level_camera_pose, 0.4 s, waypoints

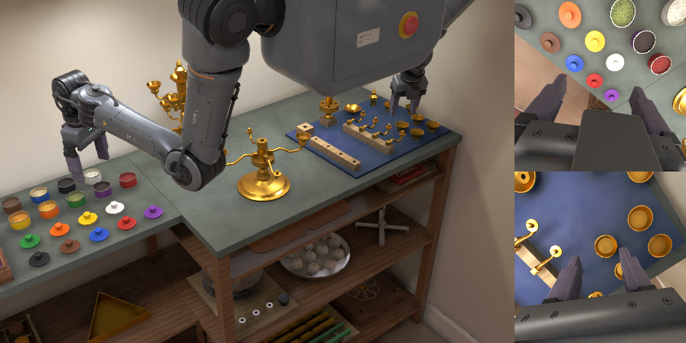R 422 803 1519, -3 97 26, 99 0 12, 54. L -435 729 1134, 0 100 0, 36 0 93, 94. Base. Camera 898, -2 56 83, 100 3 0
R605701630497597526599500512054 L391682534500600500536500593094 B500500500

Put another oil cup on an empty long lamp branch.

R608716633497597526599500512054
